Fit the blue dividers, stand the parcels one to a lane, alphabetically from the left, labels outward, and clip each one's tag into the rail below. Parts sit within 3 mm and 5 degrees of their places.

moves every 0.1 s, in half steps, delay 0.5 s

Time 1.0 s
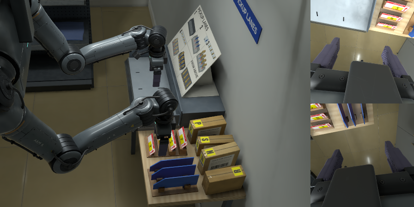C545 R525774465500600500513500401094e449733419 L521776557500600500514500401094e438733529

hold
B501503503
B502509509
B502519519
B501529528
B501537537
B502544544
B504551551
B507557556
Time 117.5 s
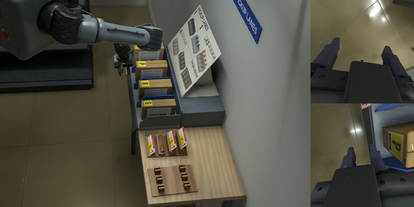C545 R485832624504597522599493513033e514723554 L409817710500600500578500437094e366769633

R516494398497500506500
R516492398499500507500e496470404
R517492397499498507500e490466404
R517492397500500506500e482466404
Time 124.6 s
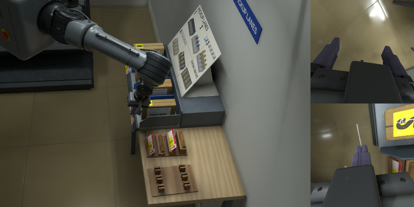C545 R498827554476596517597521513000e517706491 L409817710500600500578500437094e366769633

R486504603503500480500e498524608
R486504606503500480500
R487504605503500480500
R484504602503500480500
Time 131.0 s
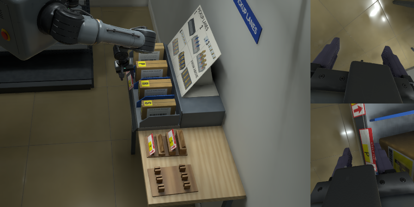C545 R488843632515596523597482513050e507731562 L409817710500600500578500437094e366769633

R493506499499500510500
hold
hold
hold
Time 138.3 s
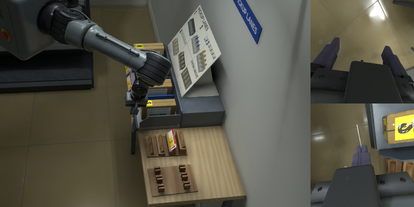C545 R497828556486597519598512513000e516706489 L409817710500600500578500437094e366769633

R497522578503500477500e496536596
R506534559503500480500e491532578
R515534537501500484500
R512528517501500490500
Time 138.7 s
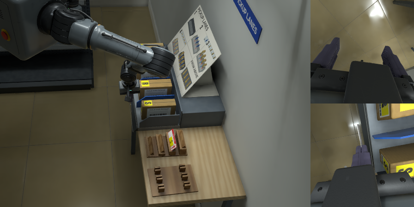C545 R494829578506597522599491513000e521713508 L409817710500600500578500437094e366769633

R507516507
hold
hold
hold
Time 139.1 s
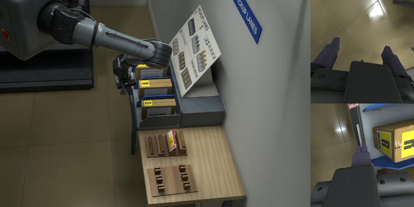C545 R494835594522594524596474513000e520722528 L409817710500600500578500437094e366769633

R501502501
R504504504
R503506503
R501506501
R500506500
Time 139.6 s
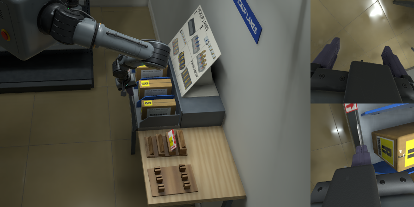C545 R496838596525594524595471513000e519725531 L409817710500600500578500437094e366769633

R500506500
R503506500
R503506500
R503506500500500503500
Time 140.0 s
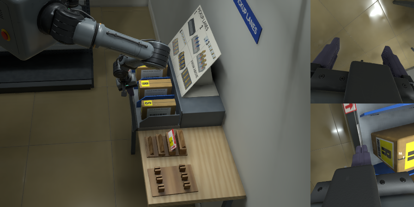C545 R496839596525594524595471513000e519725532 L409817710500600500578500437094e366769633

R503506500500500506500
R497508500497500509500
R491512497499500510500
R491514497
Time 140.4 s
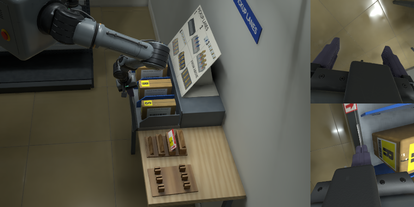C545 R496840596525594524595471513000e518726532 L409817710500600500578500437094e366769633

R493514496
R500514497500500497500
R507512498500500492500
R513514498500500489500
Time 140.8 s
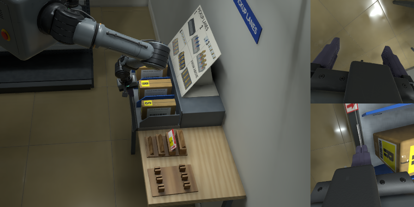C545 R496840596520595524596476513000e519725532 L409817710500600500578500437094e366769633

R520516500501500487500
R525518500501500487500
R527518501501500487500
R523520500501500487500
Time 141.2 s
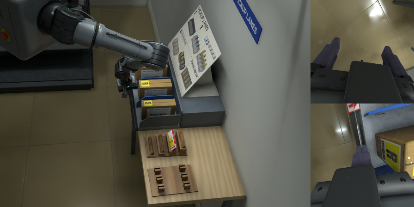C545 R495841596521595524596476513000e518726531 L409817710500600500578500437094e366769633

R518518498500500489497
R516514498500498492497
hold
R510508498500500494497
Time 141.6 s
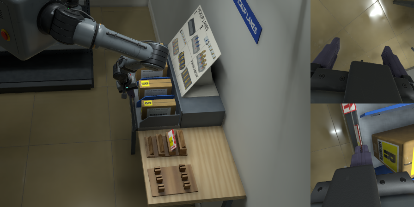C545 R498842597528593525594469512004e518727532 L409817710500600500578500437094e366769633

R508508497500500494504
R506506497500498497500
R506504497500498497504
R507504498500500497500
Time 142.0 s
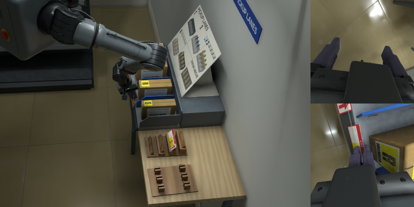C545 R499844597532591525593464512008e517729533 L409817710500600500578500437094e366769633

hold
hold
R501500499499500499490e500496506
R497500497499500499510e500498506
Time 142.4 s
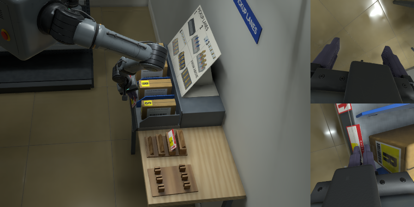C545 R499844597533591526592463512009e517729534 L409817710500600500578500437094e366769633

R499500499501498499507e500498503
hold
hold
R501500499499500499500
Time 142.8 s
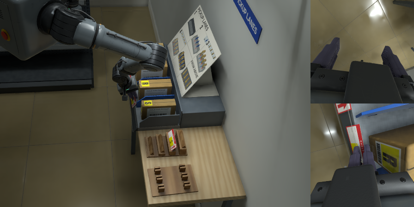C545 R500845597533591525592463512009e517729534 L409817710500600500578500437094e366769633

R496496499
R490492499499500501528
R483494503500500511500
R480498509499500521500
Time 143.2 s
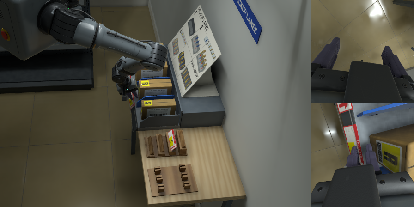C545 R499844597533591526592463512019e517728534 L409817710500600500578500437094e366769633

R479500510496500527500
R479498510495500526523
R487498507497500514500
R497502503500500506500
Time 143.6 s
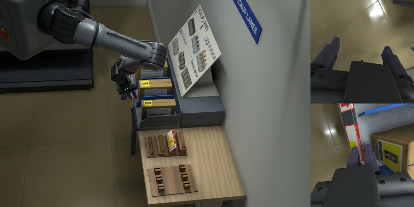C545 R498843597532591525593464513016e517728534 L409817710500600500578500437094e366769633

R499506499500500506500
R499510499499500507500
R497510500499500510500
R493508499499500513500
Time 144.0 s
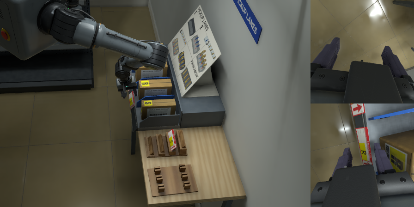C545 R493843599515596523597481513050e517727533 L409817710500600500578500437094e366769633

R493506499499500513500
R494506500499500510500
hold
hold
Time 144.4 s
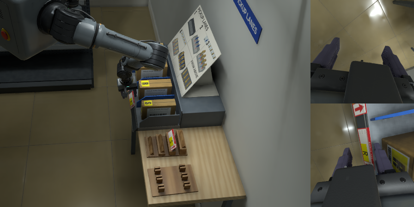C545 R493845599510597522598486513050e517727533 L409817710500600500578500437094e366769633

hold
R491482494500500497500
R486460486501500493483e510480487
R490446468503500491500e515468467
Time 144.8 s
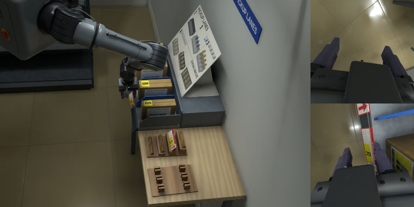C545 R492845599503598521599494513050e517728533 L409817710500600500578500437094e366769633

R495446442500500494500
R506460416499500501500
R516478404499500510500
R521486398499500513500
R520486397499500513500
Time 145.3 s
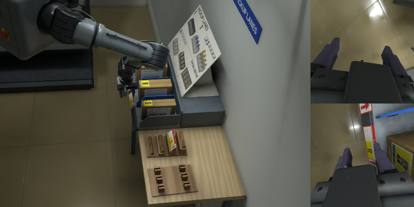C545 R490841597506597522599491513050e518725531 L409817710500600500578500437094e366769633

R519486395499500513500
R520486397499500513500
R521484398499500513500
R523484396497500511500
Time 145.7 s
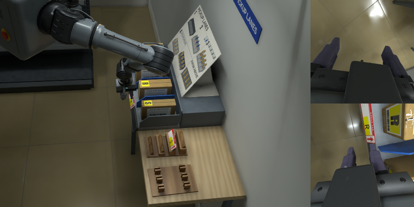C545 R491832580505598521599492513033e521717514 L409817710500600500578500437094e366769633

R526486399497500511500
R533488403499500513500
R556494420499500516500
R579500442499500516500
